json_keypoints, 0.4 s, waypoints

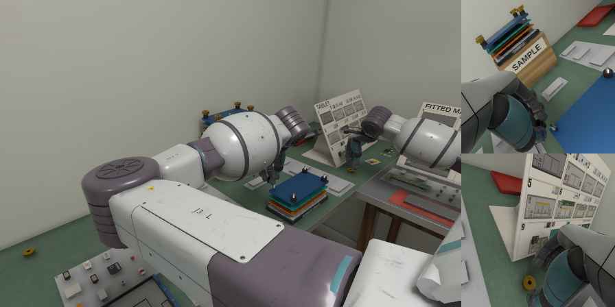R 612 -678 904, -1 0 -100, 64 -77 -1, 44, tips 21 26 153, 33 90 154, 9 90 154. L 673 -215 991, 0 -1 -100, -96 27 0, 7, tips 21 -42 152, 35 -70 154, 9 -70 154. Base. Camera 151 390 1466, 69 -58 -44, -65 -76 -3
{"right": {"points": [613.3, -678.4, 1024.3, 591.3, -653.5, 904.7, 632.2, -702.6, 904.0], "thumb": [20.8, 26.0, 153.0], "index": [33.5, 90.1, 154.4], "middle": [9.3, 90.5, 154.3]}, "left": {"points": [673.1, -213.6, 1111.0, 660.1, -211.6, 991.0, 686.2, -219.0, 991.1], "thumb": [21.1, -42.4, 152.5], "index": [34.5, -70.3, 154.4], "middle": [8.7, -69.7, 153.5]}, "base": [0.0, 0.0, 0.000]}

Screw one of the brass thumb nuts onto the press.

{"right": {"points": [614.0, -677.7, 1003.7, 591.8, -652.7, 884.0, 633.0, -702.1, 883.3], "thumb": [21.0, 25.7, 152.6], "index": [33.2, 90.9, 154.3], "middle": [9.4, 91.1, 154.0]}, "left": {"points": [664.1, -224.6, 1102.9, 658.1, -224.9, 982.6, 677.2, -230.6, 983.3], "thumb": [23.2, -57.4, 147.9], "index": [32.2, -61.3, 151.3], "middle": [8.2, -63.7, 150.7]}, "base": [0.0, -0.1, 0.000]}
